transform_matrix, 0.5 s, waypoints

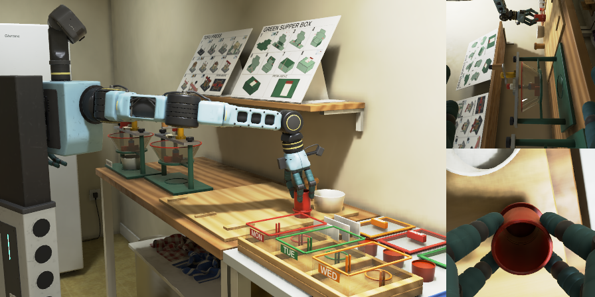R 384 -715 81, 16 -12 -98, -57 -82 1, 28, tips 19 -21 131, 19 23 131, -19 24 131, -19 -23 131. L 164 235 155, 21 -98 3, 3 -3 -100, 112, tips 19 66 131, 19 -66 131, -19 -66 131, -19 66 131. Base. Camera -824 -1454 448, 75 65 -16, 65 -76 -1
right matrix: 0.809 -0.565 0.162 0.384 -0.552 -0.825 -0.120 -0.715 0.202 0.008 -0.979 0.081; gripper: 0.028; thumb: 0.019 -0.021 0.131; index: 0.019 0.023 0.131; middle: -0.019 0.024 0.131; ring: -0.019 -0.023 0.131
left matrix: -0.977 0.031 0.212 0.164 -0.212 -0.026 -0.977 0.235 -0.025 -0.999 0.032 0.155; gripper: 0.112; thumb: 0.019 0.066 0.131; index: 0.019 -0.066 0.131; middle: -0.019 -0.066 0.131; ring: -0.019 0.066 0.131
base: 0.000 0.000 0.000

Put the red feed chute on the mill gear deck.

right matrix: 0.861 -0.479 0.174 0.389 -0.468 -0.878 -0.102 -0.654 0.201 0.006 -0.979 0.130; gripper: 0.013; thumb: 0.019 -0.009 0.127; index: 0.019 0.005 0.125; middle: -0.019 0.005 0.125; ring: -0.019 -0.006 0.125
left matrix: -0.977 0.031 0.212 0.164 -0.212 -0.025 -0.977 0.235 -0.025 -0.999 0.032 0.155
base: 0.000 0.000 0.001
